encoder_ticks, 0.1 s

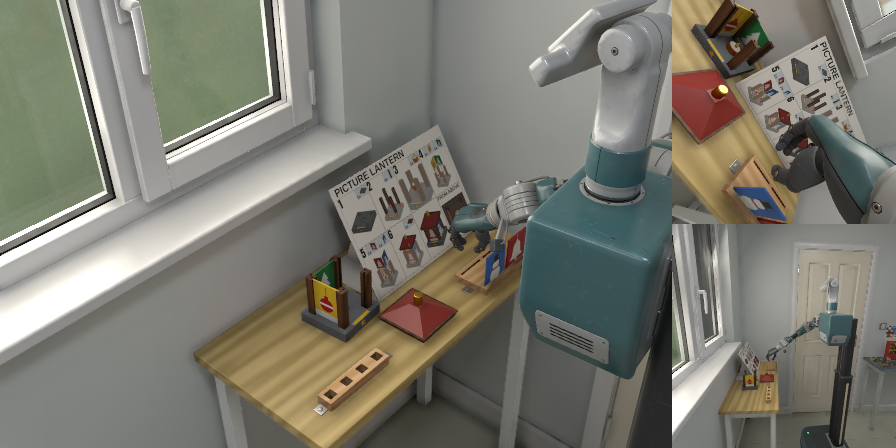R joints -1 71 -31 108 13 -38 41, 470 -387 135, 16 -31 -94, 97 21 9, 21, tips 15 29 124, 24 65 125, 6 65 125, -10 41 66, -21 39 60. Torso joints 825. Base. Camera -240 871 1192, 54 -62 -57, -77 -64 -5
2036,2860,1695,3274,2199,1614,2516,21,15,29,124,24,65,125,6,65,125,-10,41,66,-21,39,60,825,0,0,2048

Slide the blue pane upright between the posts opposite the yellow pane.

1965,2880,1741,3275,2146,1566,2638,21,15,29,124,24,65,125,6,65,125,-10,41,65,-21,39,60,825,0,0,2048
